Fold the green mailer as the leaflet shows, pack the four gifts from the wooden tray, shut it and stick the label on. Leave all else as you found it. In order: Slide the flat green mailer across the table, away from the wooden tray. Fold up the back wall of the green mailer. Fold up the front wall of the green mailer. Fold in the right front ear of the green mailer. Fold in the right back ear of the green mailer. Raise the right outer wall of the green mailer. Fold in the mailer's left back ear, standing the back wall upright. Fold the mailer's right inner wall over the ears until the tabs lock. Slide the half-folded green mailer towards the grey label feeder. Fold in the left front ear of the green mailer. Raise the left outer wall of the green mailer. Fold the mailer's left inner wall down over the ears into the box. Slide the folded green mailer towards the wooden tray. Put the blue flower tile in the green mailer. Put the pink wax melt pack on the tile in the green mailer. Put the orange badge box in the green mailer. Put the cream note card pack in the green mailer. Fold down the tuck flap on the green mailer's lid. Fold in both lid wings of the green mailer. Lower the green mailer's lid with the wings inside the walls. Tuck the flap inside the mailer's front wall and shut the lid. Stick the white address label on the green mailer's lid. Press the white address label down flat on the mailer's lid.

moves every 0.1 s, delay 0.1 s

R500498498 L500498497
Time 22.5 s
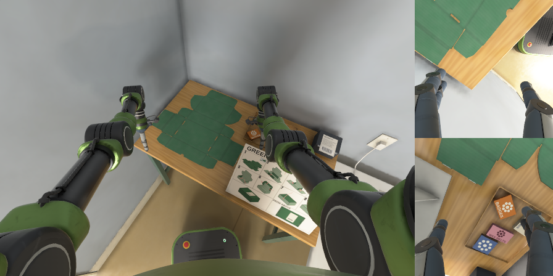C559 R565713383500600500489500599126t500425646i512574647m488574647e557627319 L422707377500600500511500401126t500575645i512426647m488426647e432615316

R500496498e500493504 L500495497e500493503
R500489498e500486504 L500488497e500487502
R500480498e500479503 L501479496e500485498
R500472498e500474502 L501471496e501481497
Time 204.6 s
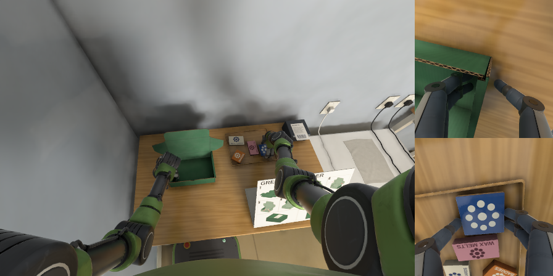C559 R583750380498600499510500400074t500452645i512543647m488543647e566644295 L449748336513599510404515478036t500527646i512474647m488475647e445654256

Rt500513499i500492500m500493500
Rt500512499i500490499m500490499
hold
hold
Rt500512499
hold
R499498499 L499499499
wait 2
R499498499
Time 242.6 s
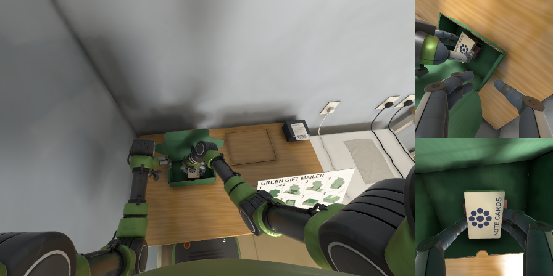C559 R481740343500600499599500512056t500465645i512538646m488536647e539651276 L446714336536591522423542452036t500527646i512474647m488475647e443656246

hold
hold
Rt500509499i500492499m500491499
Rt500504500i500497500m500496500
Rt500499500i500501500m500501500
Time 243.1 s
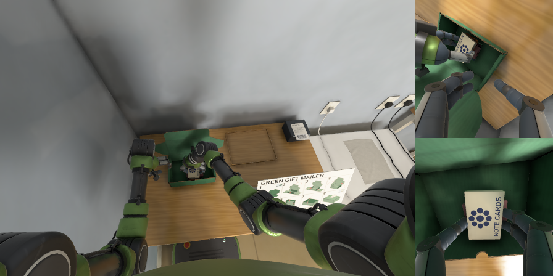C559 R481740343500600500599500511056t500464645i512538646m488536647e539651277 L446714336536591522423542452036t500527646i512474647m488475647e443656246

Rt500498500i500502500m500502500
Rt500497500i500503500m500503500
Rt500496500i500504500m500504500
Rt500493500i500506500m500506500
Ri500503500
hold
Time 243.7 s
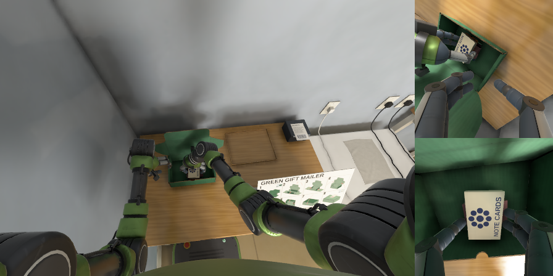C559 R481740343500600500599500511066t500459645i512543647m488541647e539651277 L446714336536591522423542452036t500527646i512474647m488475647e443656246

hold
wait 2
R501479496500499500500t500501500i500499500m500499500 Lt500505500i500495500m500494500
R502461494500498500500t500505500i500496500m500497500
R508452492501493498500t500503500i500497500 Lt500505500
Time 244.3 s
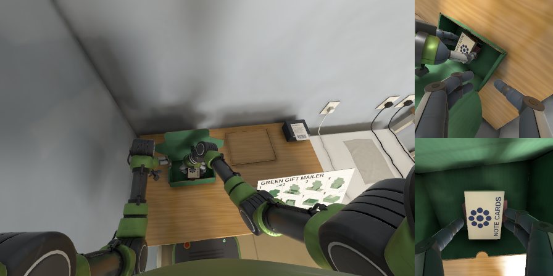C559 R481739343500600499599500512072t500455645i512544647m488543647e539652276 L446714336536591522423542452037t500528646i512473647m488474647e443656246

R515457491502487496500t500504500i500497500m500497500 L501498499501499500500
R520469492503482495500t500499500i500499500m500499500 L502489501503495498500
R522480494503479494500t500499500 L503478504505490496500
R523489494503478493500 L503468507507486494500
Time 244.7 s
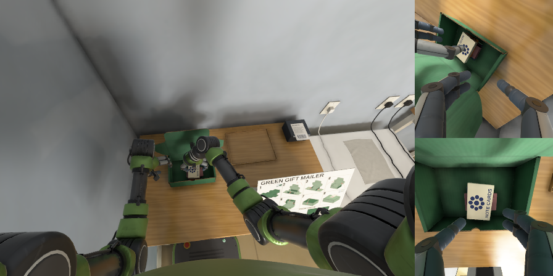C559 R484724341503600502597497524065t500459645i512541647m488541647e543653270 L447713337536590524424543451046t500532646i512469647m488469647e443656246

R523491495503477493500 L504463508509484493500
R522492495503477493500 L504460508509482492500
R522492495503477494500 L505459508510482492500
R521494494504477494500 L505459509509482492500
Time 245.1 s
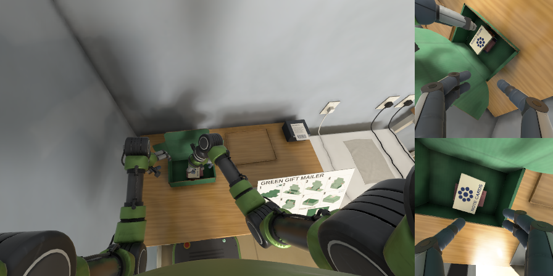C559 R491721340509599507589489545066t500458645i512541647m488541647e544654268 L447703339537586536435551444047t500532646i512469647m488469647e443656242

R520494494504477494500 L506460509509482493500
R519495494504478494500 L506460509509482493500
R519495495505478494500 L506460509510482492500
R518495495505478494500 L507461511510482492500
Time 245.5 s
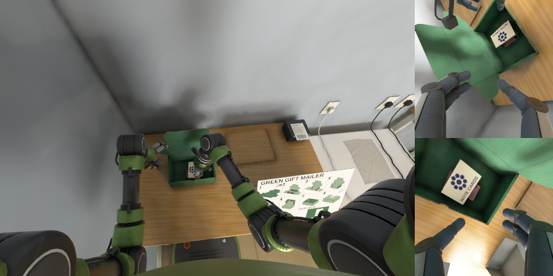C559 R499719338513598515570480568066t500458645i512541647m488541647e546654266 L449688344533577555455564438047t500532646i512469647m488469647e443656241

R517496494505478494500 L508463513509482493500
R515496494505478494500 L511467516508481494500
R515497494506477495500 L514471521508480495500
R514497495506477495500 L519477526507480496500
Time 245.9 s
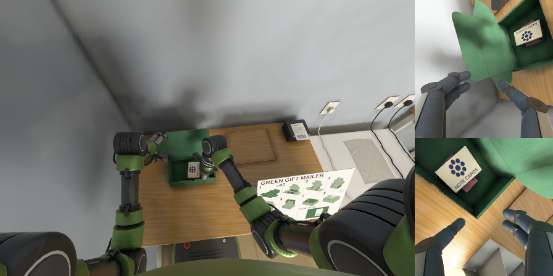C559 R505718337514596525549471583066t500458645i512541647m488541647e548655262 L451675349526568569474573437047t500532646i512469647m488469647e443656241

R514497495506477495500 L523482531506480497500
R514497494506478495500 L526486535506479498500
R514497494506478495500 L527489538505479499500
R515498494506478495500 L529491539505479500500
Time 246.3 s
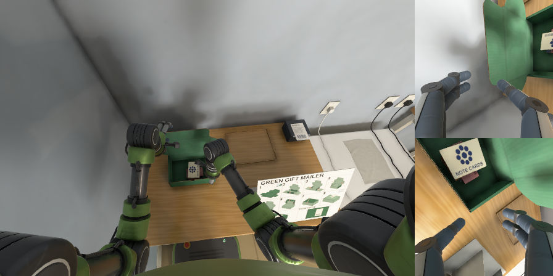C559 R509717336512593534527464589066t500458645i512541647m488541647e550656257 L457669357513562577490578439047t500532646i512469647m488469647e444655248

R514497495506479495500 L528491537504480500500
R510498496505485497500 L520494525503486500500
L510496513
L503498503
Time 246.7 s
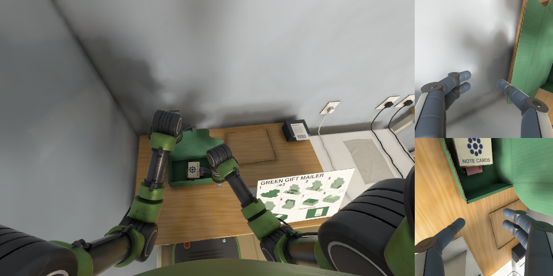C559 R513716335507590543502457590066t500458645i512541647m488541647e553656251 L465666371493558581504581442047t500532646i512469647m488469647e449654260

hold
hold
hold
hold
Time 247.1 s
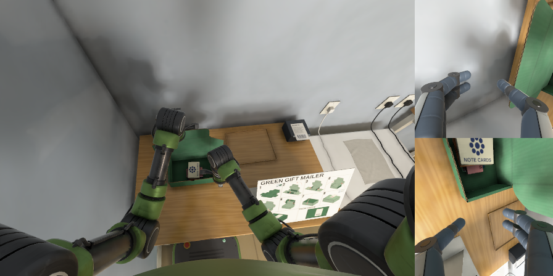C559 R514716334506589544497456590066t500458645i512541647m488541647e554656251 L467665373490557581507582443047t500532646i512469647m488469647e449653261

L499507501
L499514503
L498517502
L499514499
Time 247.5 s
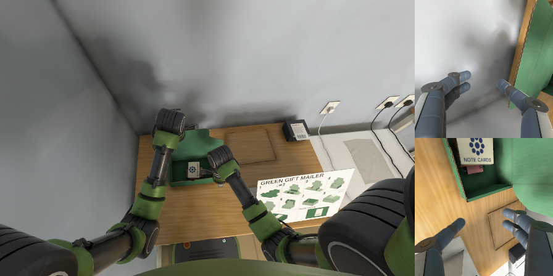C559 R514716334506589544498456590066t500458645i512541647m488541647e554656251 L467667373491557581506582443047t500532646i512469647m488469647e449653261

L500509492
L502505485
L502503479
L503504477
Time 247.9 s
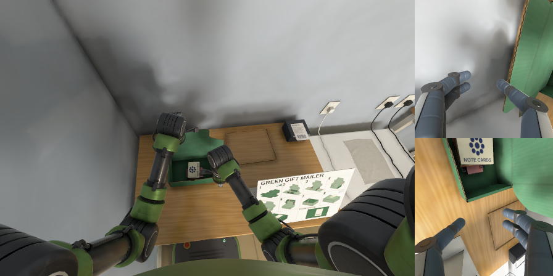C559 R514716334506589544498456590066t500458645i512541647m488541647e554656251 L467671372491557581506582443046t500532646i512469647m488469647e448654258

L502507477
L502512479
L502517481t500505501
L502521482499500500500t500508501
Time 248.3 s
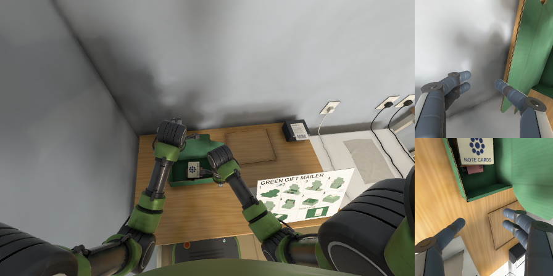C559 R514716335506589544498456590066t500458645i512541647m488541647e554656251 L467672366491557582506582443042t500528645i512469647m488469647e447655252

L502527483498500500500t500513502
L501531485496500499500t500519504
L501536487t500525506
L501538489499500500500t500530506
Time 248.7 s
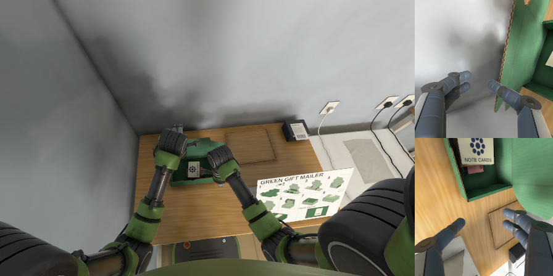C559 R514716335506589545498455589066t500458645i512541647m488541647e554656252 L468678360491558581507581442030t500515641i512469647m488469647e445656248

L501534492505500501500t500521502
L501531491509500501500
L500522493508500501500t500508500
L500513494t500506500
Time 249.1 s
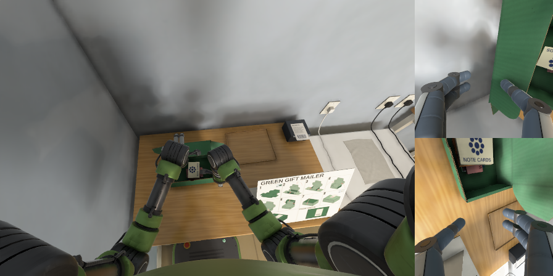C559 R514716334506589544498456590066t500458645i512541647m488541647e554656251 L469689356491557582507582444053t500539646i512469647m488469647e443656240

Lt500504500
L500503500501500500500t500503500
Lt500502501
Lt500501501
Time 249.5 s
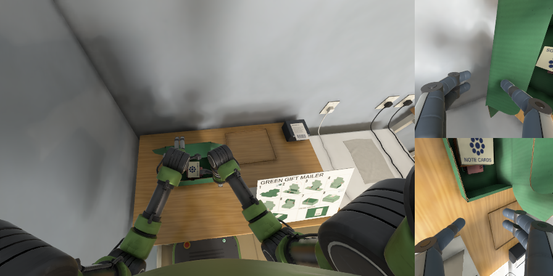C559 R514716335506589545498456590066t500458645i512541647m488541647e554656252 L469692355490553584506585447053t500539646i512469647m488469647e442656238

Lt500501501
Lt500501500
Lt500501500
hold
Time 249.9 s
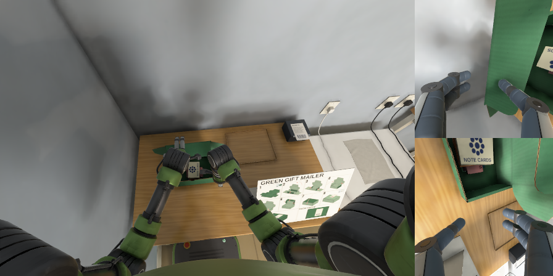C559 R514716335506589544498456590066t500458645i512541647m488541647e554656251 L469692355490553584506585447049t500535646i512469647m488469647e442656237

Lt500502500
hold
R500499500500498499500 L499500496t500508500i500495500m500495500
R501497502501492498500 L498496484500502500500t500515500i500490500m500490500
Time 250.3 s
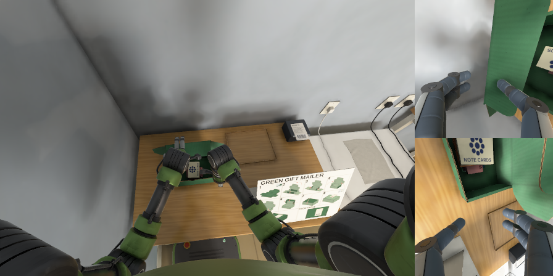C559 R514716335506589544498456590066t500458645i512541647m488541647e554656251 L469692355490553584506585447047t500532646i512469647m488469647e442656237

R503495505503485496500 L495492469500505500500t500517500
R503493506504480495500 L491490459499508501500t500515500
R504492506505478494500 L486490457498510503500t500511499
R504492506505478494500 L479495466495514506500t500506499
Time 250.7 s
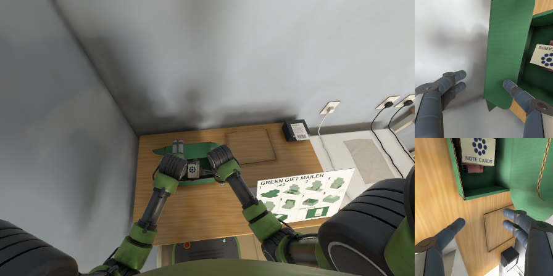C559 R514715336502588547484454587066t500458645i512541647m488541647e554656251 L468690347494553584504585447068t500545646i512460647m488460647e438655229

R504492507505478494500 L472500478493516508500t500497500
R504493508505478494500 L468505488491518510500t500492501
R504493509505477494500 L467508493490519511500
R504493509505477494500 L468509496492519513500t500495500
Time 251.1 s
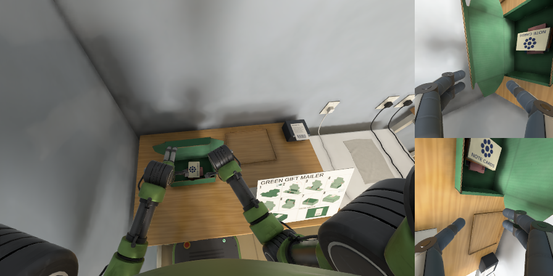C559 R516712339495585552459451577066t500458645i512541647m488541647e555656250 L460690339504559581488580442071t500547645i512459647m488459647e438653221

R504493508505478494500 L469510498494519514500
R504494508505478494500 L472512498497519514500
R504495507505478493500 L474512500500519515500
R504496508506478493500 L478513501503518515500
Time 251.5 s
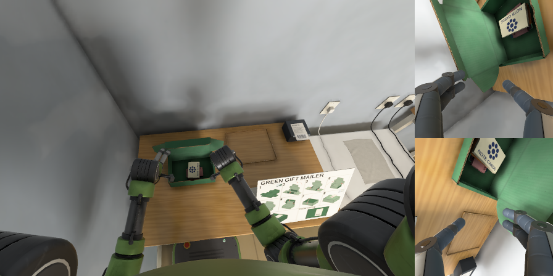C559 R517710342487583554437451560066t500458645i512541647m488541647e556656248 L449694337512567574463572441066t500542645i512459647m488459647e441654221

R504496508507478494500 L481514503505518516500
R504498509507479494500 L484515503507517516500
R504499509507479494500 L486514504509517515500
R504501508508479494500 L487514505510516515500
